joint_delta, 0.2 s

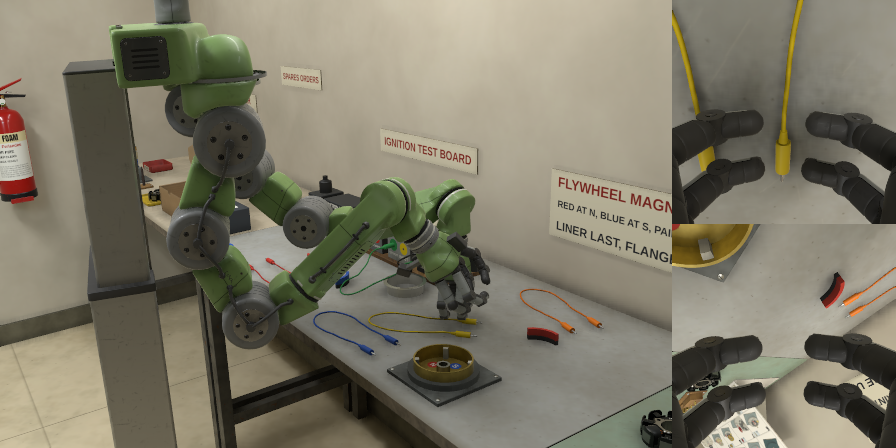R joints 10 -23 35 120 144 112 83, 496 -270 152, 65 -11 -76, 51 80 32, 26, tips 18 -21 130, 18 21 130, -18 21 130, -18 -21 131. L joints -30 34 4 68 134 129 35, 551 -72 19, 4 -2 -100, 62 78 1, 26, tips 18 21 131, 18 -21 130, -18 -21 131, -18 20 131. Torso joints 669. Base. Camera -82 -1319 673, 27 91 -30, 95 -30 -5

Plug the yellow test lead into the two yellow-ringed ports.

R500498500502500500500501t500500500i500500500m500500500r500501500 L500535475446519469520500t501499500i500500500m500500500r500499500 B500500500
